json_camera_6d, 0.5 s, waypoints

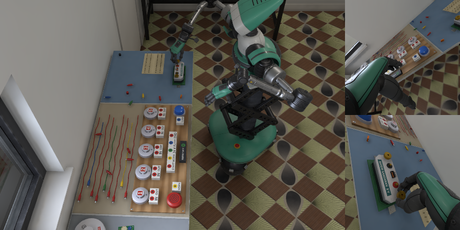R 37 -362 2253, 5 64 77, -76 53 -39, 17, tips 16 32 124, 24 63 126, 6 65 126, -10 42 57, -21 41 51. L 239 -71 1769, 4 64 77, 100 2 -6, 96, tips 15 12 123, 21 -106 124, 4 -106 125, -13 -107 122, -28 -104 102. Base. Camera 1563, -4 -64 -77
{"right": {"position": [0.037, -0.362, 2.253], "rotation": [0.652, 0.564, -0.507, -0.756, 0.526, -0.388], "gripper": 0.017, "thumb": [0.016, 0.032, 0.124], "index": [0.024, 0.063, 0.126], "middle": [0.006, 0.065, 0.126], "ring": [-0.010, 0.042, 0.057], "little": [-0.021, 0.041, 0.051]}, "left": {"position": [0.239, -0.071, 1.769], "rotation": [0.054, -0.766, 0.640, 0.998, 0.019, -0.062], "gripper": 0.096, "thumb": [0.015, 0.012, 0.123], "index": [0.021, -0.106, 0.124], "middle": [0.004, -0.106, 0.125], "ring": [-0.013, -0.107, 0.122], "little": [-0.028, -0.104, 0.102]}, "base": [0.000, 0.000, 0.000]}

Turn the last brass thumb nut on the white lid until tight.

{"right": {"position": [0.036, -0.362, 2.253], "rotation": [-0.196, 0.759, -0.621, -0.980, -0.131, 0.149], "gripper": 0.003, "thumb": [0.018, 0.046, 0.119], "index": [0.022, 0.052, 0.122], "middle": [0.006, 0.054, 0.121], "ring": [-0.010, 0.042, 0.056], "little": [-0.021, 0.041, 0.051]}, "left": {"position": [0.239, -0.072, 1.770], "rotation": [0.055, -0.766, 0.641, 0.998, 0.020, -0.062], "gripper": 0.096, "thumb": [0.015, 0.012, 0.123], "index": [0.021, -0.106, 0.124], "middle": [0.004, -0.106, 0.125], "ring": [-0.013, -0.107, 0.122], "little": [-0.028, -0.104, 0.102]}, "base": [0.000, 0.000, 0.000]}
